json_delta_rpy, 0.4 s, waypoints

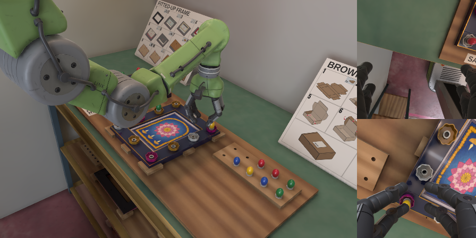R 540 -164 98, 0 1 -100, -43 90 1, 24, tips 19 -20 146, 18 20 146, -18 20 147, -18 -20 147. L 336 459 168, 0 0 -100, 17 -99 0, 126, tips 18 74 147, 18 -74 147, -18 -74 147, -18 74 147. Base. Camera -29 -626 584, 59 59 -56, 73 -68 5

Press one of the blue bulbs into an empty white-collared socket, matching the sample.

{"right": {"position": {"x": 0.7, "y": -141.4, "z": -16.3}, "rotation": {"roll": -0.4, "pitch": 0.1, "yaw": 0.0}, "thumb": {"thumb_x": 0.0, "thumb_y": 0.2, "thumb_z": 0.3}, "index": {"index_x": 0.0, "index_y": -0.1, "index_z": -0.2}, "middle": {"middle_x": 0.0, "middle_y": 0.4, "middle_z": 0.1}, "ring": {"ring_x": 0.0, "ring_y": 0.4, "ring_z": -0.7}}, "left": {"position": {"x": 0.0, "y": -0.8, "z": 0.3}}}
